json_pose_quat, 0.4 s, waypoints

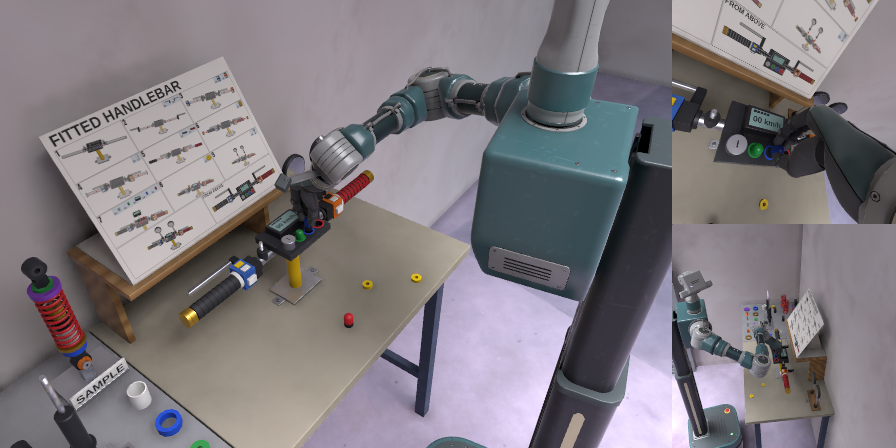R 494 -85 214, -1 -1 -100, 86 -51 0, 8, tips 15 35 125, 24 58 125, 7 58 126, -10 42 56, -22 42 51. Base. Camera -6 695 924, 38 -69 -62, -89 -46 -3
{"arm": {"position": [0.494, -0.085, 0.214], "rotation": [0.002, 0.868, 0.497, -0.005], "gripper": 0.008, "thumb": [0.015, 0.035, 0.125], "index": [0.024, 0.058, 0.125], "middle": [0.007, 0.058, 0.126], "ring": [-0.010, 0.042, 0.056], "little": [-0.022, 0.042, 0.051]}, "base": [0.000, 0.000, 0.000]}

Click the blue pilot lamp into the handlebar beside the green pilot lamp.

{"arm": {"position": [0.495, -0.083, 0.209], "rotation": [0.015, 0.867, 0.496, -0.041], "gripper": 0.000, "thumb": [0.016, 0.053, 0.118], "index": [0.022, 0.051, 0.122], "middle": [0.006, 0.048, 0.121], "little": [-0.021, 0.042, 0.051]}}
